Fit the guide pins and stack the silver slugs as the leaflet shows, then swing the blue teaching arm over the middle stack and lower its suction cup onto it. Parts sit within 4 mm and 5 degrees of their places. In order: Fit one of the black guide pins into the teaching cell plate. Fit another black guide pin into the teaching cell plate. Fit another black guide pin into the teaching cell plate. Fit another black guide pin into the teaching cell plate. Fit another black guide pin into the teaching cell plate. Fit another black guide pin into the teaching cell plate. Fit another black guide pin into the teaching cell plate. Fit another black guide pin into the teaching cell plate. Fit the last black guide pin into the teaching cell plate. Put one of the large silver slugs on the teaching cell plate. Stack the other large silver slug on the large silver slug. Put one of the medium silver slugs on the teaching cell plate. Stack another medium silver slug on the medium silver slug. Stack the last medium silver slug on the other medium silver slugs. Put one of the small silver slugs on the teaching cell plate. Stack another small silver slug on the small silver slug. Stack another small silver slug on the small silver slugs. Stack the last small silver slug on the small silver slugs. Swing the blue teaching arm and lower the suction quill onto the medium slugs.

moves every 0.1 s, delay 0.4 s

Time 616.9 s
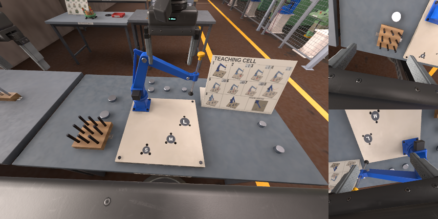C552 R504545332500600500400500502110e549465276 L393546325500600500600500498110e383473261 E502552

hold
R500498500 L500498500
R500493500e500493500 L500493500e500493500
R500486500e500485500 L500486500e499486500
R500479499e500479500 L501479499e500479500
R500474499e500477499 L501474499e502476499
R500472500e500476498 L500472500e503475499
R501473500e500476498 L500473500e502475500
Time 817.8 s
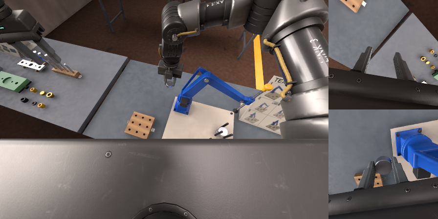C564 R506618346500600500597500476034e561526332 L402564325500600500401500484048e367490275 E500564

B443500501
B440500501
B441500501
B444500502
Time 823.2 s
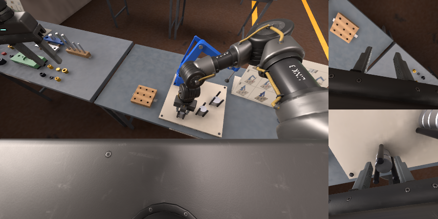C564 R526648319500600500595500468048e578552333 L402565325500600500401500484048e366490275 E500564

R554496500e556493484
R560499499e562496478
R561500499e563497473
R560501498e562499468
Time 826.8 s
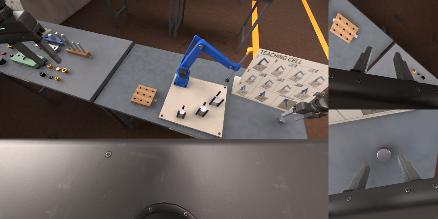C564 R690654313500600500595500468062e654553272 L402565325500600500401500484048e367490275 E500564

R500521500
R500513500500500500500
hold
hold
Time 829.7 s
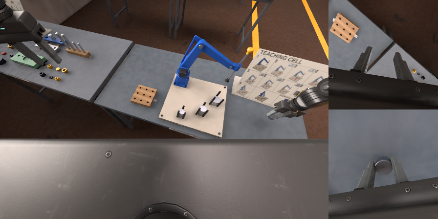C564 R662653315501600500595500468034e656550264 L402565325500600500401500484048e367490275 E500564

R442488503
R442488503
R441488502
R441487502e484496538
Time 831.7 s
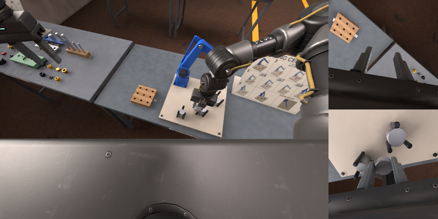C564 R543634319500600500595500468034e599538328 L402564325500600500401500484048e367489275 E500564

R495500500
hold
hold
hold
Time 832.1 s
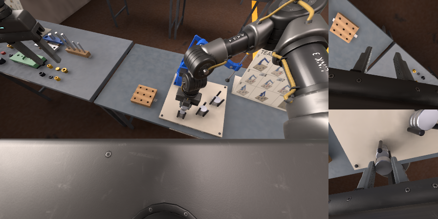C564 R527634319500600500595500468034e580538333 L402564325500600500401500484048e367489275 E500564

R501507500
R501514500
R501519500
R501518500
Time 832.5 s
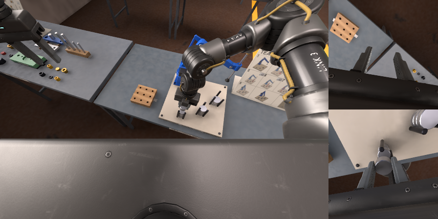C564 R526634319500600500595500468034e579538333 L402564325500600500401500484048e367489275 E500564

R501518500
R500515500
R500509500
R500503499
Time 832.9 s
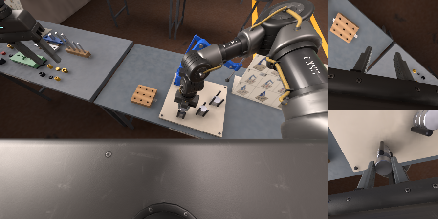C564 R526640319500600499595500468034e579543333 L402564325500600500401500484048e367489275 E500564

hold
hold
R500501500500500500514
hold
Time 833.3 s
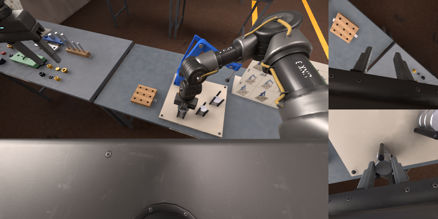C564 R526645319500600500595500468034e578548333 L402564325500600500401500484048e367489275 E500564

R500500500
hold
hold
hold
hold
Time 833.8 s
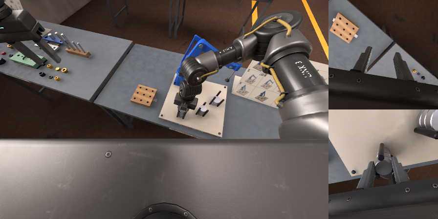C564 R526645319500600500595500468042e578548333 L402564325500600500401500484048e367489275 E500564

hold
R501489500
R502478500500500500504
R508472504
R516471509
R527467516e532468491
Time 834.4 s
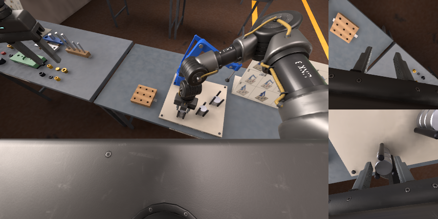C564 R526645319500600500595500468048e578548333 L402564325500600500401500484048e367489275 E500564

R536464520
R541462523
R541463523
R540462524e537470477
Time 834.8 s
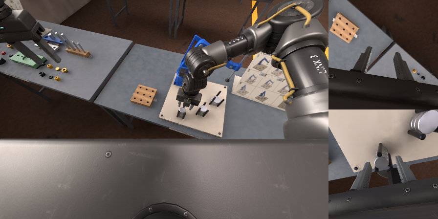C564 R530635321500600500595500468052e583540332 L402564325500600500401500484048e367489275 E500564

R539462523e530463475
R539461523e526463474
R539460522
R539460520
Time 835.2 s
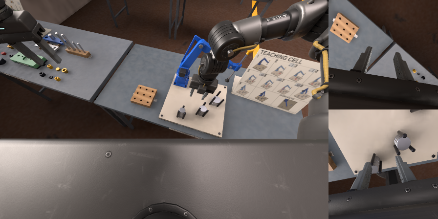C564 R545620330500600500595500468052e600527326 L402564325500600500401500484048e367490275 E500564

R540459519e516470474
R540460520e510470476
R540461523e507476480
R539464526e503483486
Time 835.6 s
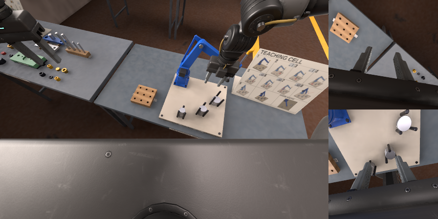C564 R561605339500600500595500468052e613513315 L402564325500600500401500484048e367490275 E500564

R539467529500500499500e494479490
R538470532e487480496
R537472533e484485502
R529478528
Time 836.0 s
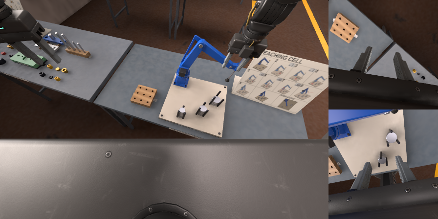C564 R577588348499600500595501468052e619503306 L402564325500600500401500484048e367490275 E500564

R521485520
R511493511
hold
hold
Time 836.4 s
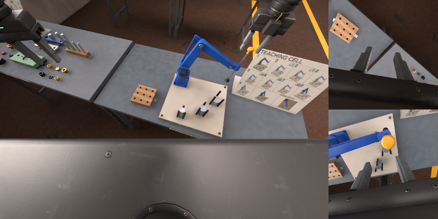C564 R592575360499600500595501468052e615496303 L402564325500600500401500484048e367489275 E500564

R500500500
R500500500
R500506500
R500518501
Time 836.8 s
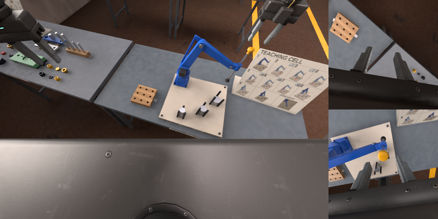C564 R598571366500600500595500468052e611495305 L402564325500600500401500484048e367489275 E500564

R500526501
R501528501
R501521500
hold
